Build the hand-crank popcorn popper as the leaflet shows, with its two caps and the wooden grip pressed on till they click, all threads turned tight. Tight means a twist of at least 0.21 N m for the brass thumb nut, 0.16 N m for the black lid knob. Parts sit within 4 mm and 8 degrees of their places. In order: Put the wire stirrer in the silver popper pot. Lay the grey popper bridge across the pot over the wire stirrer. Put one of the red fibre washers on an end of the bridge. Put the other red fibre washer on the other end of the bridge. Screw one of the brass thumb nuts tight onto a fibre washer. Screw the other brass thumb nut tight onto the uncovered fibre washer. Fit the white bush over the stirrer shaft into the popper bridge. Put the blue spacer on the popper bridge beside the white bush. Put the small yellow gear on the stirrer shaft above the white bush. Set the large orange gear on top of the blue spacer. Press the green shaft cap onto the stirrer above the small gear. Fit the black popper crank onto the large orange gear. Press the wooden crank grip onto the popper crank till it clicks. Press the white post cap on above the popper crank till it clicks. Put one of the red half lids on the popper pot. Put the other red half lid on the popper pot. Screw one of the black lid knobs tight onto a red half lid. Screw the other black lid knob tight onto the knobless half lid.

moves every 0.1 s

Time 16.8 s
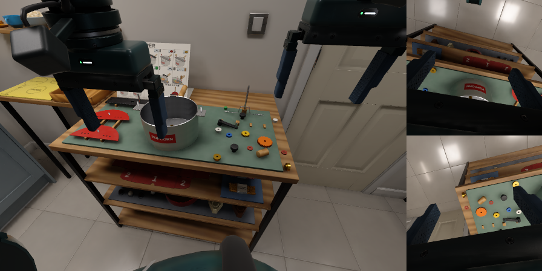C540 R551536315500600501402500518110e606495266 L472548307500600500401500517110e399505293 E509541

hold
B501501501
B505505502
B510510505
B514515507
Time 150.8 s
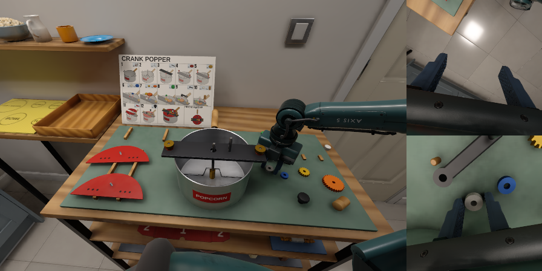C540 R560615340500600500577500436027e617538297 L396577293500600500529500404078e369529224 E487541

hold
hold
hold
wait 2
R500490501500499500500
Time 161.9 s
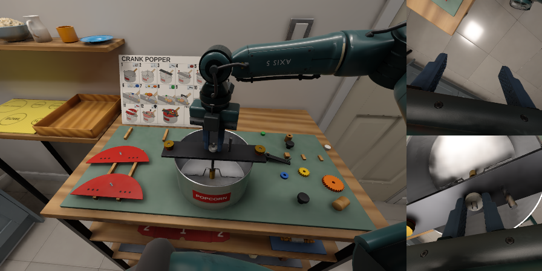C540 R511584334500600495597498475024e582521318 L396577293500600500529500404078e369529224 E487541

R500505499
R500506500
R500506500
hold
hold
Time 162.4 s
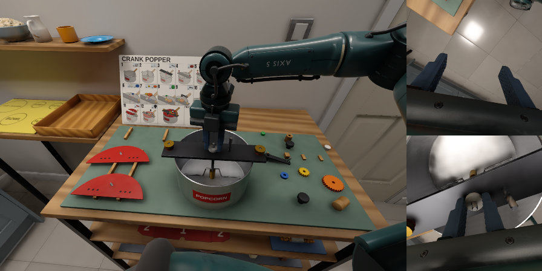C540 R511584334500600494597499475024e583521318 L396577294500600500529500404078e369529224 E487541

R500504500
R500503500500500500514
hold
hold
hold
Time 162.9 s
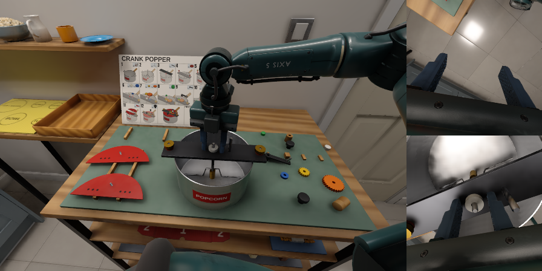C540 R511585334500600494597499475038e583521318 L396577293500600500529500404078e369529224 E487541

hold
hold
R500498501503500500500
R500497501506500500462
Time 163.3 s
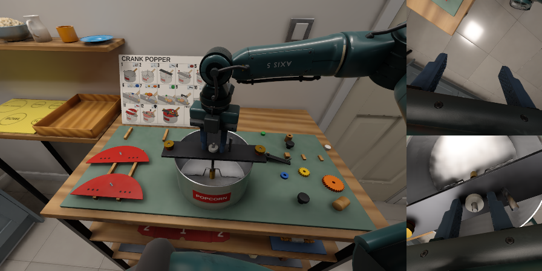C540 R511585334500600498597499475038e583521318 L396577293500600500529500404078e369529224 E487541

hold
hold
hold
hold
hold
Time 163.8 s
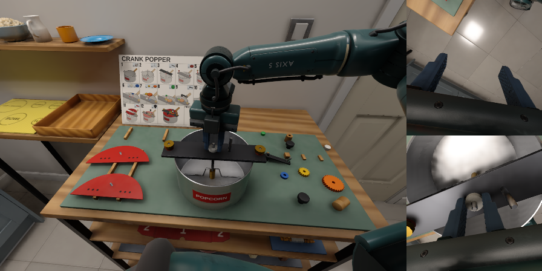C540 R511584334500600500597500475024e583520317 L396577293500600500529500404078e369529224 E487541

R500501500500496500500
R500503500500492500500
R500504500500491500500
R500504500500492500500
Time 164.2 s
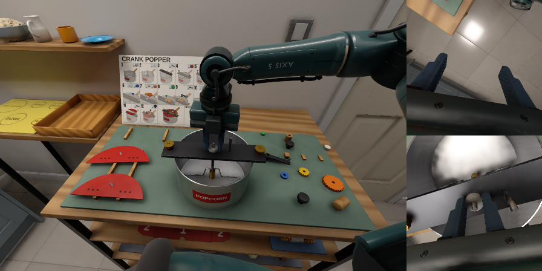C540 R511584335500600500599500483024e583521318 L396577294500600500529500404078e369529224 E487541

R500505500500501500500
R501506500500510500500
R501506500500515500500
R501506500499515500500
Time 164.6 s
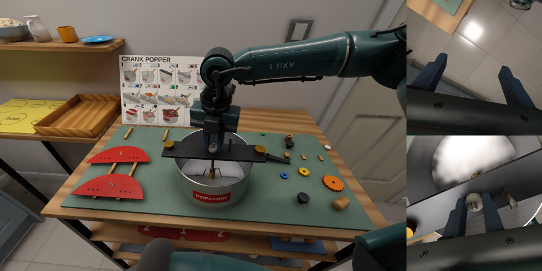C540 R512585335500600501596501470023e583520318 L396577294500600500529500404078e369529224 E487541

R500507500499510499500
hold
R500507500500496500500
R500507500500490500500
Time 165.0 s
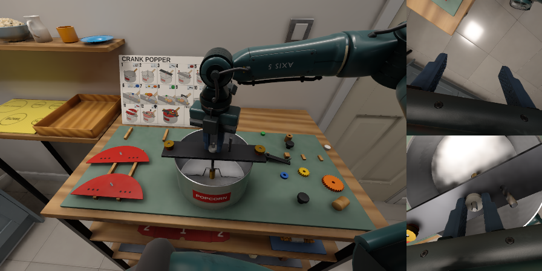C540 R511585335500600500594500467023e583520318 L396577294500600500529500404078e369529224 E487541

R500507500499491500500
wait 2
R501508500
R501510500
R501512500
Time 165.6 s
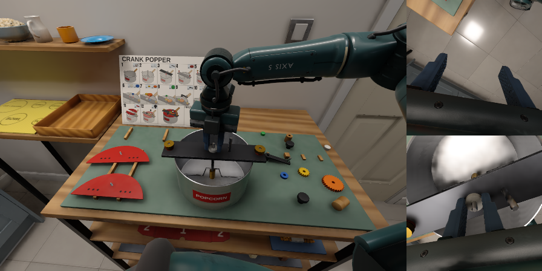C540 R511585335500600500597500475023e583521318 L396577294500600501529501404078e369529224 E487541

R500514500
hold
hold
R501513500499492500500
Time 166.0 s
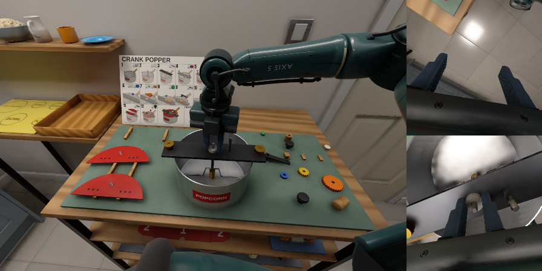C540 R511585335500600500597500476023e583521318 L396577294500600501529501404078e369529224 E487541

R501514500499485500500e499504501
R501514499500482499500
R501514499500483499500
R501515499499496499500
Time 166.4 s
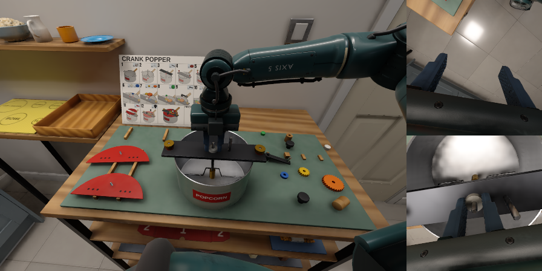C540 R511585335500600502600500498023e583521318 L396577294500600501529501404078e369529224 E487541

R501515499498510500500
R501515499498517500500
R500516499499518500500
R501516499499519500500
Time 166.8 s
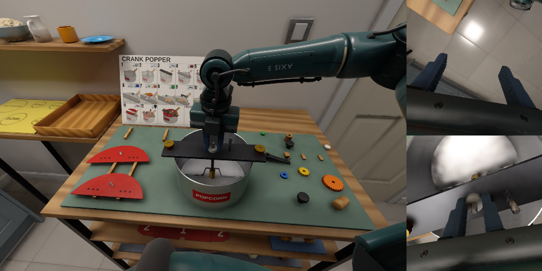C540 R511585335500600501597500475023e583521318 L396577294500600501529501404078e369529224 E487541

R501516499499518500500
R500517499499512500500
R500517499499504500500
R500517499499494500500
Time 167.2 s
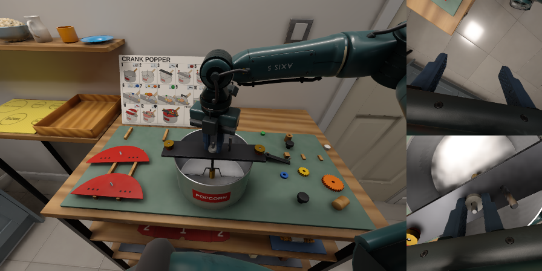C540 R511585335500600501593500464023e583520318 L396577294500600501529501404078e369529224 E487541

R500516499499488500500
R500509499499489500500
R500502500
R500501500
